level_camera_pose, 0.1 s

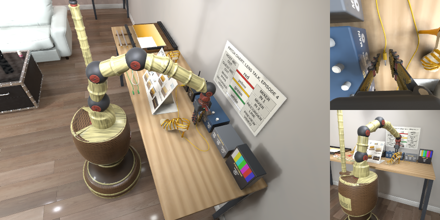R 290 942 750, -1 100 0, -95 -1 -30, 26. Base. Camera 1854, 6 75 66, 100 -8 0
R573735437499600500405499470026 B500500500

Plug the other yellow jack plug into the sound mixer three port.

R573740438499600500405499469026
